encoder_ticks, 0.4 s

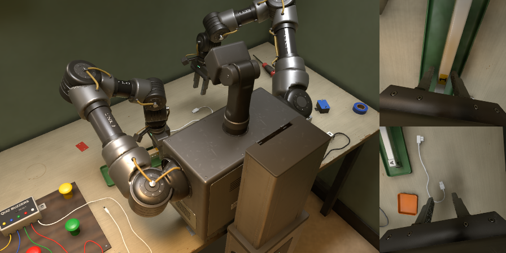R joints -53 143 53 115 -55 22 82, 489 -238 876, 1 18 -98, 100 -8 0, 44. L joints 109 2 -112 123 -62 6 -71, 379 44 781, 0 0 -100, 99 -15 0, 42. Torso joints 571. Base. Camera -404 497 1801, 56 -43 -70, -61 -79 0
1442,3680,2646,3359,1426,2303,2980,44,3293,2076,774,3442,1340,2114,1239,42,571,0,0,2048

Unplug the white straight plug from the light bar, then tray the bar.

1443,3679,2646,3360,1426,2302,2980,44,3355,2089,808,3460,1341,2178,1255,45,571,0,0,2048
